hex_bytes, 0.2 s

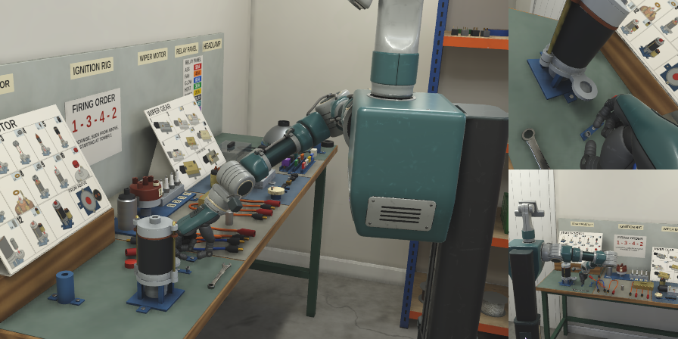R -127 623 1326, 0 100 0, -98 0 -21, 11, tips 17 28 106, 17 65 108, 7 43 74, -10 40 66, -21 39 59. Base. Camera 656, 1 28 96, 100 -4 0

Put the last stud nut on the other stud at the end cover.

7B48778BE800800800E23800800800800800800800800800800800800800800800800800800
